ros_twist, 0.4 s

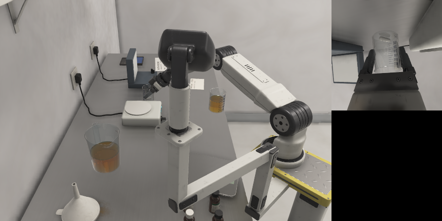R 817 -30 53, 56 43 -71, -60 80 0, 55. Camera -165 766 754, 62 -58 -54, -69 -73 -1

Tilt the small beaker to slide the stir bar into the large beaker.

twist: {linear: {x: -0.006, y: -0.004, z: 0.070}, angular: {x: 0.00, y: 0.00, z: 0.00}}
gripper: {position: 0.045}
